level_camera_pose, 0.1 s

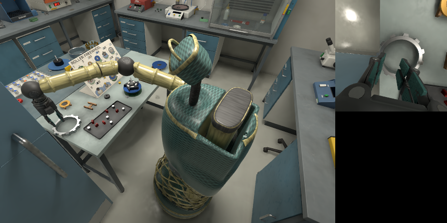R -646 741 598, 0 100 0, 63 0 77, 38. Base. Camera 837, 1 74 68, 100 -2 0
R338685400500600500563500577038 B500500500

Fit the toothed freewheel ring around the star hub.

R339686396500600500557500582038
